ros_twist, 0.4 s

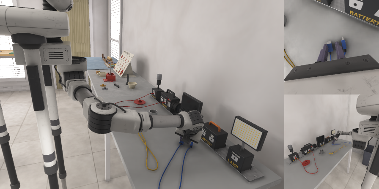R 749 -274 29, 29 50 -82, 70 -69 -18, 25. Base. Camera 250 -881 540, 35 87 -35, 93 -35 7

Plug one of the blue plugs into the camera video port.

twist: {linear: {x: -0.027, y: 0.027, z: -0.012}, angular: {x: 0.19, y: 0.20, z: 0.00}}
gripper: {position: 0.025}
cmd_vel: {linear: {x: 0.000, y: 0.000}, angular: {z: 0.000}}
